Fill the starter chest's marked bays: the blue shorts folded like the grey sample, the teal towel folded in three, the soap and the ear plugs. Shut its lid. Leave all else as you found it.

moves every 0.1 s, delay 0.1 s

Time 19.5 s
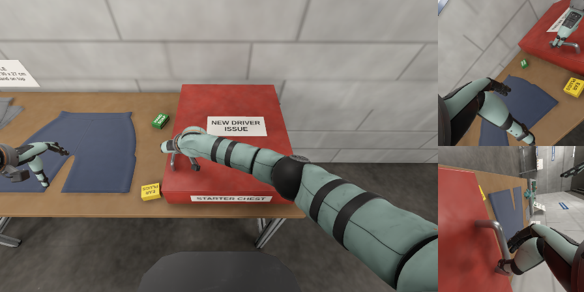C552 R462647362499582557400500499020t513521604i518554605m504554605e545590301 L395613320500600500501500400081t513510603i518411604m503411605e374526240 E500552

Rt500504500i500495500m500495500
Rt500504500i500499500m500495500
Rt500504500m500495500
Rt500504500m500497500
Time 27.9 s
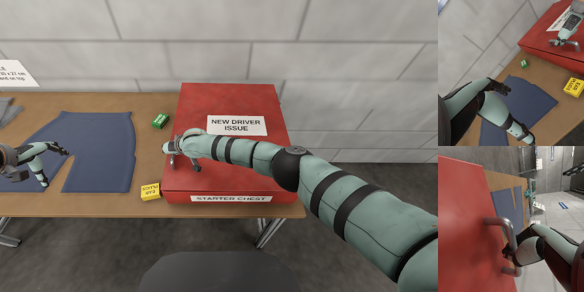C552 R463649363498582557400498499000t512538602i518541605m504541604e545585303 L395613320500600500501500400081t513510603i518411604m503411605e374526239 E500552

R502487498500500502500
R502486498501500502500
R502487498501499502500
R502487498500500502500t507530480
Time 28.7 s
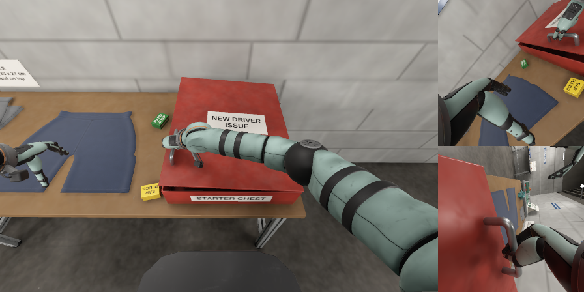C552 R464641363493582557400492499000t512538602i518541605m503541604e551584306 L395613320500600500501500400081t513510603i518411604m503411605e374526239 E500552

R501493498
hold
hold
R502488498501500502500t507530481m501487491
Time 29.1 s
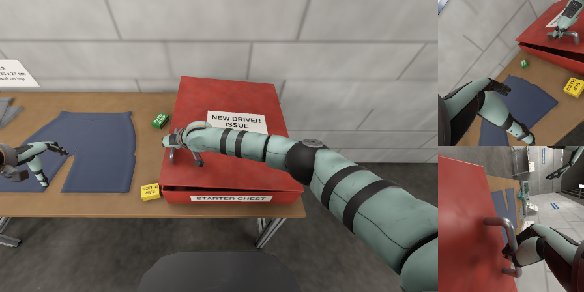C552 R464641363493582557400492499000t512538602i518541605m503541604e552584306 L395613320500600500501500400081t513510603i518411604m503411605e374526239 E500552

R504480498501500504500
R507472498500500505500
R509465497500500507500
R511460497500500508500
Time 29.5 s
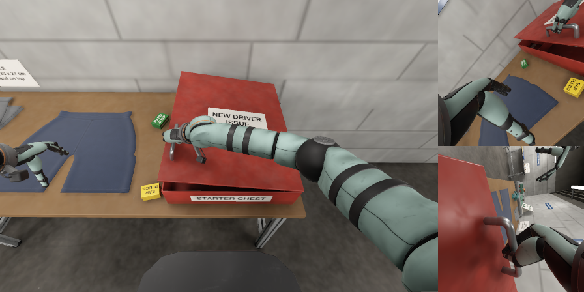C552 R466630363486581557401484499000t512538602i518541605m504540604e560583307 L395613320500600500501500400081t513510603i518411604m503411605e374526239 E500552

R513458497500500509500
R515458497500500509500
R516459498500500509500
R518459498500500509500
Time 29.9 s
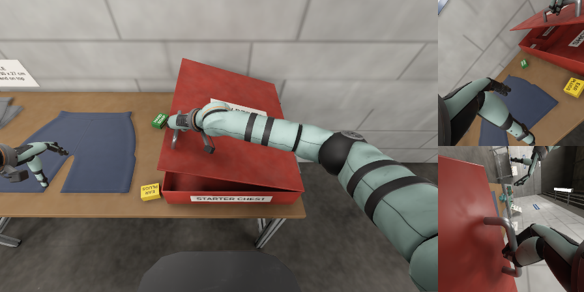C552 R472614363476578557404471499000t512538602i518541605m504540604e571580309 L395613320500600500501500400081t513510603i518411604m503411605e374526239 E500552

R519459497500500509500
R520460497500500509500
R521461498500500509500t508530482i497475484
R523461498500500509500
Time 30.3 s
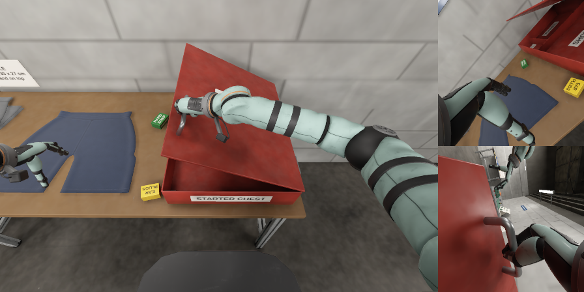C552 R480598363465575557409458499000t512538602i518541605m504540603e583575308 L395613320500600500501500400081t513510603i518411604m503411605e374526239 E500552

R524462498501500509500
R525464498501500509500
R526464498500500509500
R527465498500500509500
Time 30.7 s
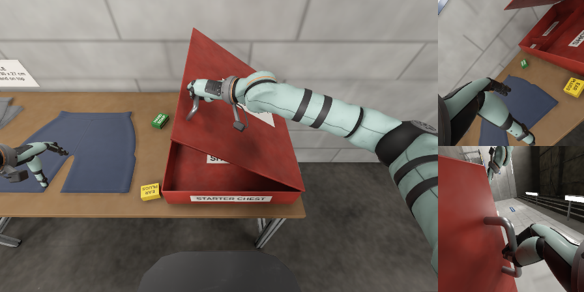C552 R490584363455569557416446499000t512537603i518540604m504540603e595570306 L394613320500600500501500400081t513510603i518411604m503411605e374526239 E500552

R528466498500500509500
R529467498500500509500
R529468497500499509500t508531480
R531470498500500509500e523427493
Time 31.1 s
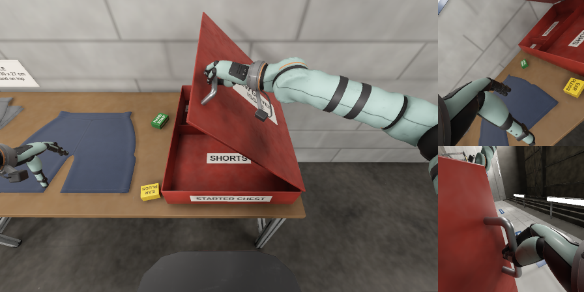C552 R502571363445562556424435498000t512537603i518540604m504539603e607557302 L394613320500600500501500400081t513510603i518411604m503411605e373526239 E500552

R534469499500501509500e519433487
R535470499500501509500e516456484
R533473499499500509500t506533478i497477485m500491494e513470484
R534474499500500508500i497477486e513477483
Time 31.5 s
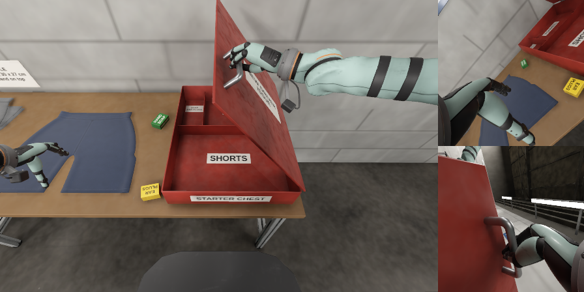C552 R516561363438554557434425499000t512537603i518539604m504539603e615536296 L394613320500600500501500400081t513510603i518411604m503411605e373526240 E500552

R536475499500500508500e514484482
R537476499500500508500e513489483
R537478499500500509500t507532479i497477485e512491483
R537479500500500509500t507533479e511494484
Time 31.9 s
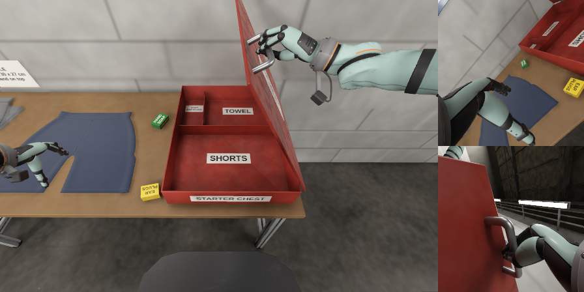C552 R532553363431545556445416499000t512537602i518539604m504539603e622532288 L394613320500600500501500400081t513510603i518411604m503411605e373526240 E500552

R537481500500500508500e510496485
R538482500500500508500i497478486e509497486
R539483500500500509500e508498487
R540484500500501509500e507499488
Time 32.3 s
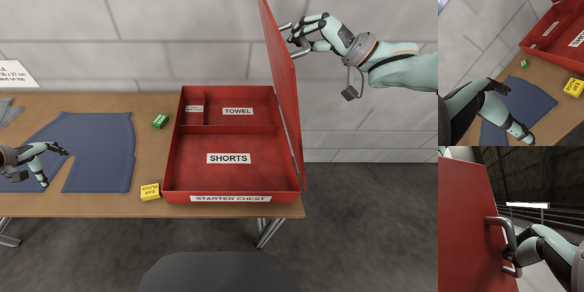C552 R549547364425535556457410500000t512537602i518539604m504539603e626531281 L394613320500600500501500400081t513510603i518411604m503411605e373526240 E500552

R539485500500501508500
R539487500500500508500
R540488500500500508500
R540490501500500508500
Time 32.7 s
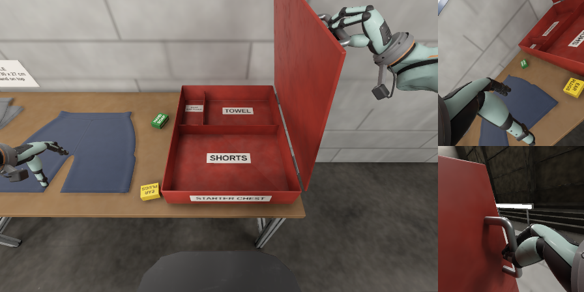C552 R566543364421525556470405500000t512536603i518538604m504539603e630532275 L394612320500600500501500400081t513510603i518411604m503411605e373526240 E500552

R539491501501500508500
R535492501500500508500
R530493501500500506500m500492495
R523493501500500504500
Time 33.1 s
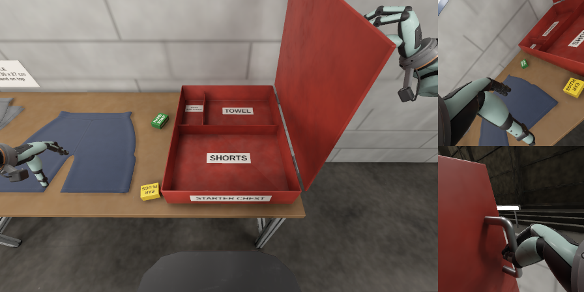C552 R581543364419515556481402500000t512536603i518538604m504538603e631535274 L394612320500600500501500400081t513510603i518411604m503411605e373526240 E500552

R516493501500500503500
R508493501
hold
hold
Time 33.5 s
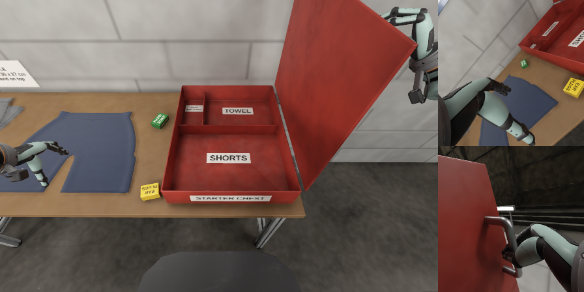C552 R585543364418513556485401500000t512536603i518538604m504538603e631536274 L394612320500600500501500400081t513510603i518411604m503411605e373526240 E500552

R508493501500500501500
R516494501500500503500e499500503
R520494501500500504500e499501503
R520495501500500503500e499502504
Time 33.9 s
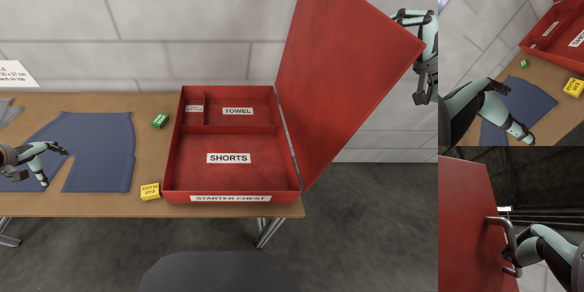C552 R591543364418509556489401500000t512536603i518538604m504538603e631537275 L394613320500600500501500400081t513510603i518411604m503411605e373526240 E500552

R520495501501500503500
R518495501501501503500
R511494501500501502500
hold
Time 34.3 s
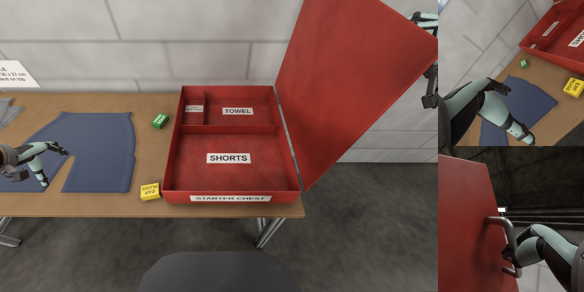C552 R597544364418504557495400500000t512536603i518538604m504538603e631539275 L394613320500600500501500400081t513510603i518411604m503411605e373526240 E500552

hold
hold
R507493501500500500500
R513494501500500502500
R515495501501500502500
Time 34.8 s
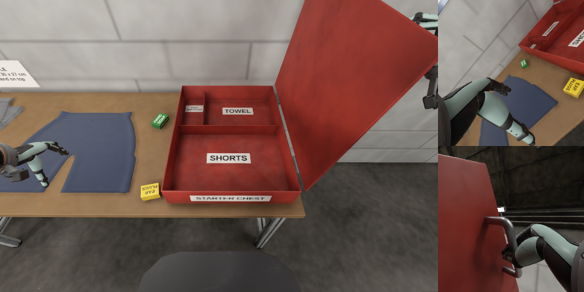C552 R599544365418504557495400500000t512536603i518538604m504538603e631539275 L394613320500600500501500400081t513510603i518411604m503411605e373526240 E500552

R514495501501500502500
R509494501
hold
hold
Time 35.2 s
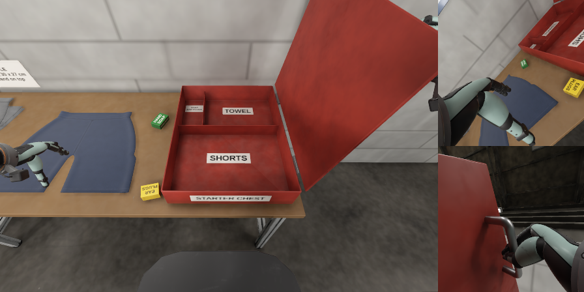C552 R604545365418500557499400500000t512536603i518538604m504538603e631541276 L394613320500600500501500400081t513510603i518411604m503411605e373526240 E500552

hold
R506493501500500500500
R511494501500500501500
R513495501500500502500
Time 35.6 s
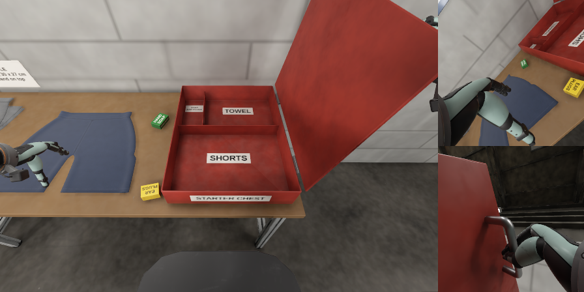C552 R606546365418500557501400500000t512536603i518538604m504538603e631542277 L394613320500600500501500400081t513510603i518411604m503411605e373526240 E500552

R512495501500500502500
R508494501
hold
hold
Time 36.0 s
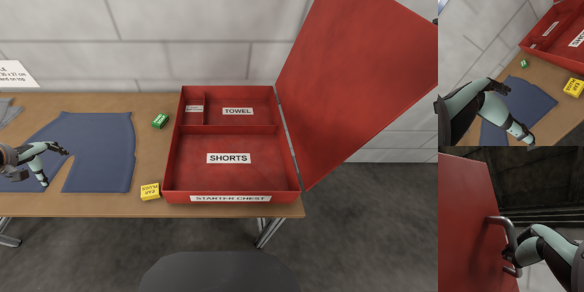C552 R609547365418498557503400501000t512536603i518538604m504537602e630544277 L394613320500600500501500400081t513510603i518411604m503411605e373526240 E500552

hold
R506493500501499500500
R511495500501499501500
R514496500500500502500
R513496500500500502500
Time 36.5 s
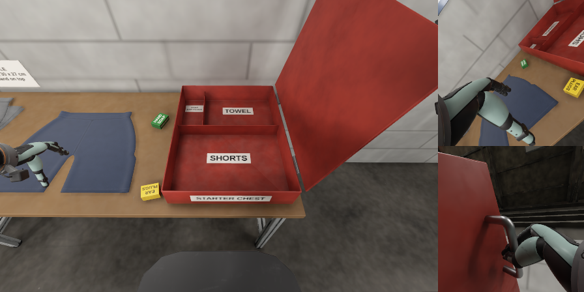C552 R611547365417496556505400500000t512536603i517537603m504537602e630546278 L394613320500600500501500400081t513510603i518411604m503411605e373526240 E500552

R508494499
R504493499
hold
hold
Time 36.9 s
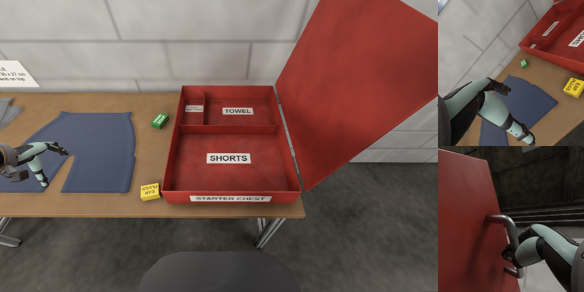C552 R614548365418494556508400500000t511536603i517536603m504537602e630547279 L394613320500600500501500400081t513510603i518411604m503411605e373526240 E500552

R506494499500500500500
R511496498500500501500
R513496498501500501500
R513496499501500501500
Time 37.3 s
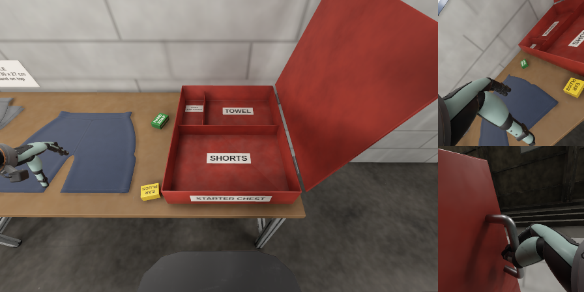C552 R616549365418492556510400500000t511536603i517535603m504537602e629549280 L394613320500600500501500400081t513510603i518411604m503411605e373526240 E500552

R509495498500501501500
hold
hold
hold
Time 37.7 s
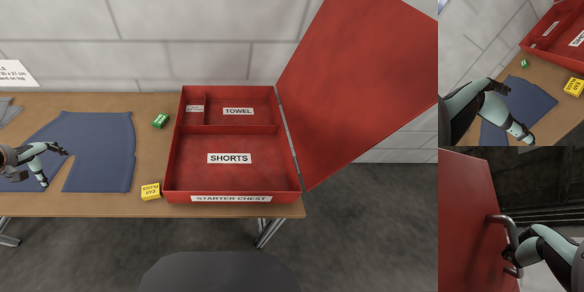C552 R618549365418491557512401500000t511536603i517535603m504537602e630549280 L395613320500600500501500400081t513510603i518411604m503411605e374526240 E500552

R503493498500500498500
R500492498500500497500
R498491499501499497500
R496490498501500497500
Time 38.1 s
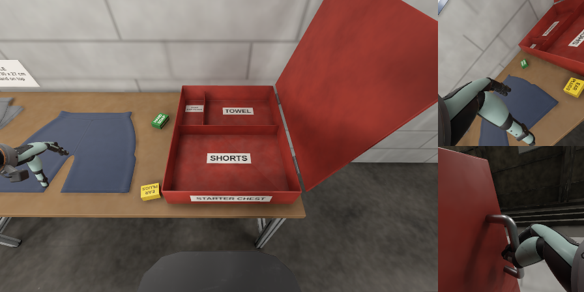C552 R617549365418492557510401501000t511536603i517535603m504537602e629548279 L394613320500600500501500400081t513510603i518411604m503411605e373526240 E500552

R496493498
hold
hold
hold
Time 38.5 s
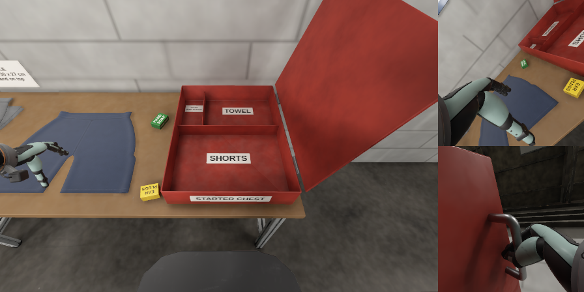C552 R615548365418492557509400500000t511537603i517535603m504538602e630548279 L394613320500600500501500400081t513510603i518411604m503411605e373526239 E500552

Rt507532479i498483488
Rt505521489i499493495m500501499
Rt502496500i501515503m500516503
Rt501475502i502527504m499528504
Rt501470502i502525503m499523503
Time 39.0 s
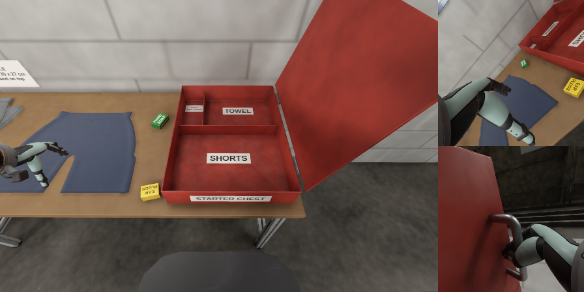C552 R615548365418492557509400499000t511535602i518542604m504546604e630548279 L394613320500600500501500400081t513510603i518411604m503411605e373526239 E500552

Rt500472500i501523501m499517500
Rt500488499i500519498m499507499
Rt500498500i499515498
Rt500503501i499511498m500501500
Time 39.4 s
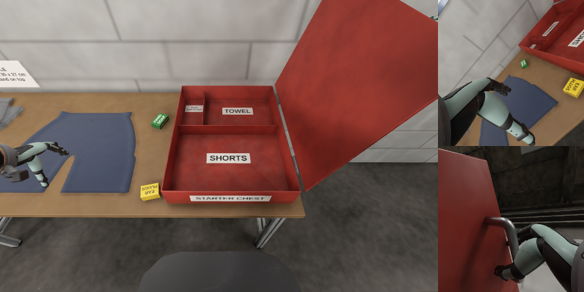C552 R616547365418493557509400500048t512507604i518568605m503568605e629548280 L394613320500600500501500400081t513510603i518411604m503411605e373526240 E500552

Rt500503501i499506499
Ri499499500
Ri500496501
Ri500494501
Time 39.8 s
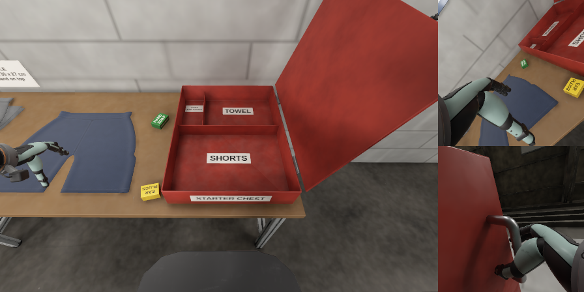C552 R616547365418493557508400500049t512510605i517575604m503568605e630547279 L394613320500600500501500400081t513510603i518411604m503411605e373526240 E500552

Ri500493501
Ri501493501
R503499497i501492501
R510499493i501493500
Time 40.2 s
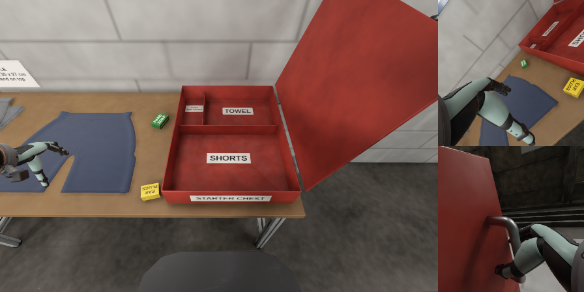C552 R616547365418493557508400500046t512510605i517570605m503568605e629548280 L394613320500600500501500400081t513510603i518411604m503411605e373527240 E500552

R517499488e502499499
R524500483i500499500
R523500478500500499500i500502500
R516501473499500498500
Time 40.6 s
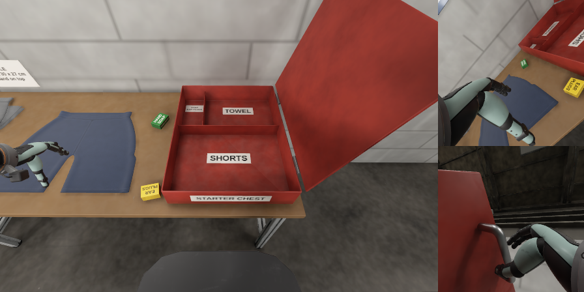C552 R625548360418494557508400500044t512510605i518565605m503568605e632547276 L394613320500600500501500400081t513510603i518411604m503411605e373526240 E500552

R510502467498501496500i500502500
R507503461497501495500
R504503458497501495500
R503504456498501495500
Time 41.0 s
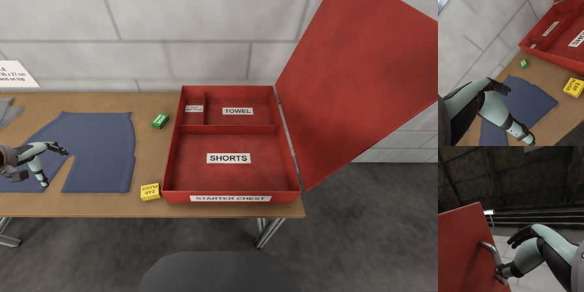C552 R629550345419500559502400504045t512510605i518567605m503568605e637540262 L394613320500600500501500400081t513510603i518411604m503411605e373526240 E500552

R502505456498500494500
R502506458497500494500
R501507463497501494500
R500508469497501494500
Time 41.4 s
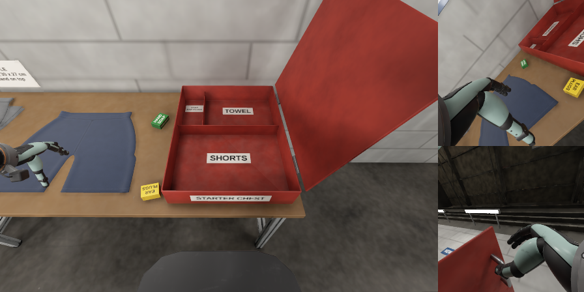C552 R631554327421509561494400508045t512510605i518568605m503568605e638533248 L394613320500600500501500400081t513510603i518411604m503411605e373527241 E500552

R496510474496501493500
R491512478495501491500
R484515480495502489500
R476518481494503488500
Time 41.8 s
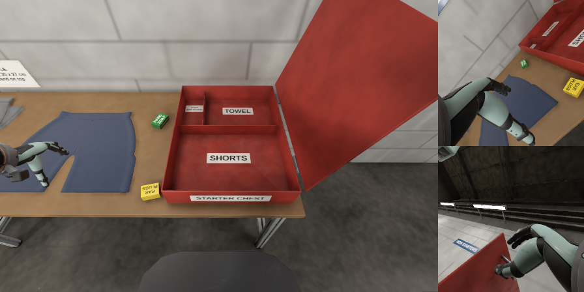C552 R629559317424520562485402514045t512510605i518568605m503568605e637528242 L394613320500600500501500400081t513510603i518411604m503411605e373527241 E500552

R470520482494503489500
R466522483494502489500
R464523486494502489500
R463522489494502489500e495491486
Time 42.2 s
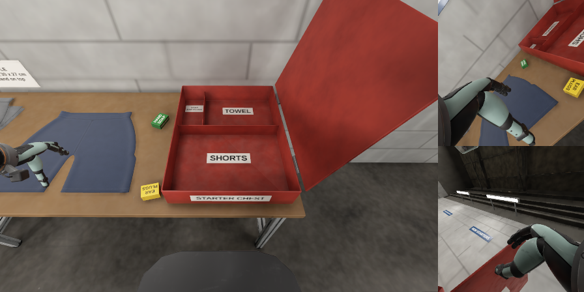C552 R616570309433540563468408524045t512510605i518568605m503568605e634520233 L394613320500600500501500400081t513510603i518411604m503411605e373527241 E500552

R463522491494502488500
R464521494494503488500
R465520498493503489500
R466518502493502489500
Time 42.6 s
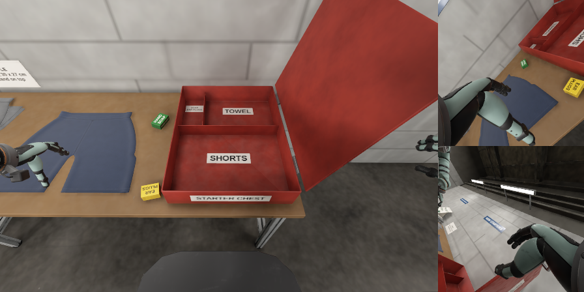C552 R600581305445555562455417533045t512510605i518568605m503568605e633518230 L394613321500600500501500400081t513510603i518411604m503411605e373527241 E500552

R466518506494503489500
R466518509494503489500
R466517510493503489500
R466516512493503488500
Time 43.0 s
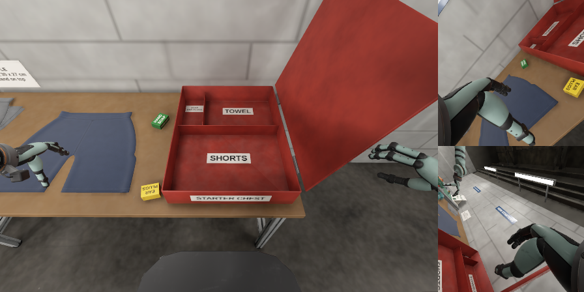C552 R586590308457569559444429543045t512510605i518568605m503568605e634520232 L394613321500600500501500400081t513510603i518411604m503411605e373527241 E500552

R471513511495503490500
R481508507496502494500
R488504504497501496500
R491502503498500496500
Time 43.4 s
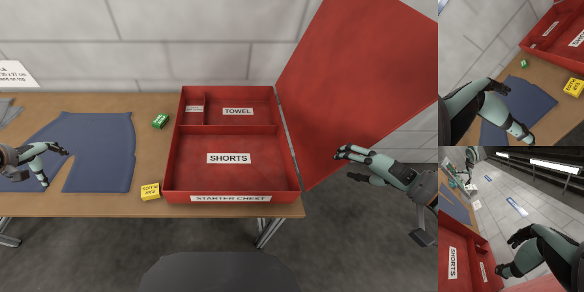C552 R575595312469577555438440550045t512510605i518568605m503568605e636524237 L394613320500600500501500400081t513510603i518411604m503411605e373527241 E500552

R491502503499500497500
R493503504499502497500
R492503505498502497500e504510505
R488504506498500497500e503511511
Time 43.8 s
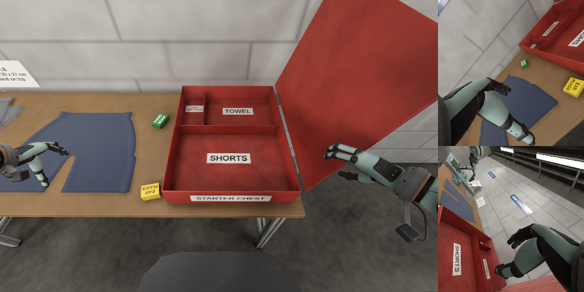C552 R572597314474580554436444552045t512510605i518568605m503568605e637527240 L394613320500600500501500400081t513510603i518411604m503411605e373527241 E500552

R481506509497500496500e499504528
R480508512497501494500e495493545
R478509518496502492500e487486562
R478511524496503491500e481488565
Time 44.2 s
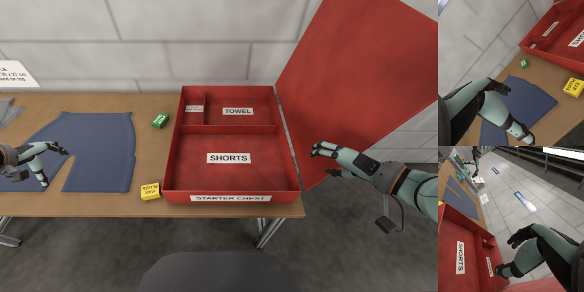C552 R564600319480584551433450555045t512510605i518568605m503568605e634525259 L394613321500600500501500400081t513510603i518411604m503411605e373527241 E500552

R476510528496503491500e477495561
R476509530496503492500e472497556
R479507528496502493500e469495548
R482505525497502494500e470492539
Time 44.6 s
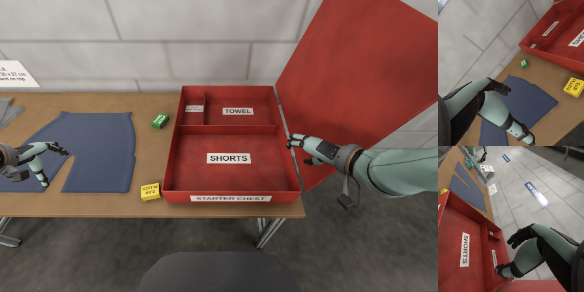C552 R555606331493589545429463561045t512510605i518568605m503568605e623523283 L394613320500600500501500400081t513510603i518411604m503411605e374527240 E500552

R487503519498502496500e475493528
R491501514499501497500
R495500508
hold
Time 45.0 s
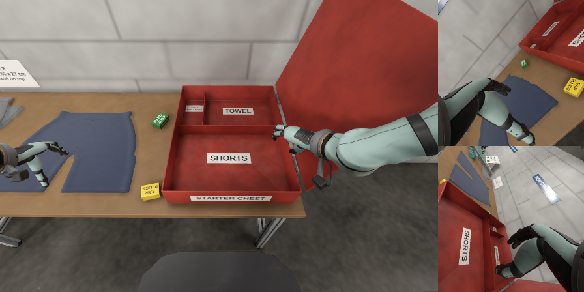C552 R550608339499591542428470563045t512510605i518568605m503568605e615520292 L394613320500600500501500400081t513510603i518411604m503411605e374526240 E500552

R501499500500501500500
hold
hold
hold
